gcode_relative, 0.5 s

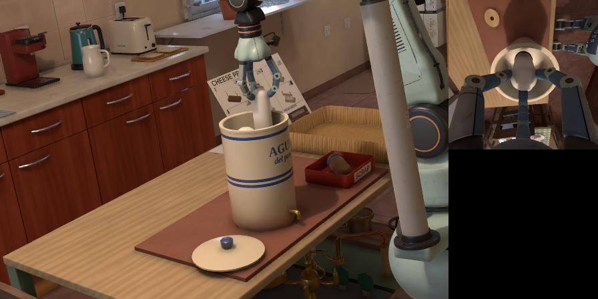R 446 34 356, 0 -2 -100, -86 52 -1, 39, tips 0 -29 146, 27 15 146, -20 11 146. Base. Camera -758 1313 814, 69 -65 -32, -71 -69 -13

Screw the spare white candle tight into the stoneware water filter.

G91 G1 X-0.3 Y-0.4 Z-52.1 A0.0 B0.0 C0.0 S24.4
